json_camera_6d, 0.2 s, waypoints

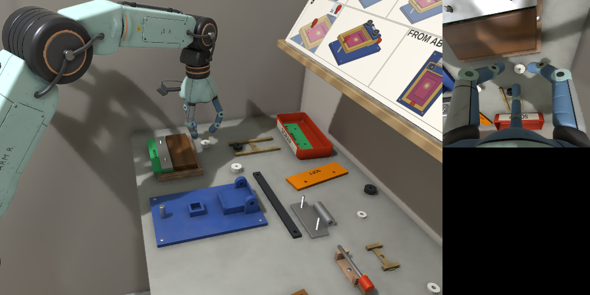R -56 -51 946, 0 84 54, 39 -49 78, 45, tips 0 -31 147, 26 15 147, -26 15 147. Base. Camera 523, 0 -85 -53
{"arm": {"position": [-0.056, -0.051, 0.946], "rotation": [-0.921, -0.207, 0.331, 0.390, -0.494, 0.777], "gripper": 0.045, "thumb": [0.000, -0.031, 0.147], "index": [0.026, 0.015, 0.147], "middle": [-0.026, 0.015, 0.147]}, "base": [0.000, 0.000, 0.000]}

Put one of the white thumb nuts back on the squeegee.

{"arm": {"position": [-0.049, -0.049, 0.953], "rotation": [-0.949, -0.168, 0.269, 0.317, -0.508, 0.801], "gripper": 0.045, "thumb": [0.000, -0.031, 0.146], "index": [0.026, 0.015, 0.147], "middle": [-0.027, 0.016, 0.147]}, "base": [0.000, 0.000, 0.000]}
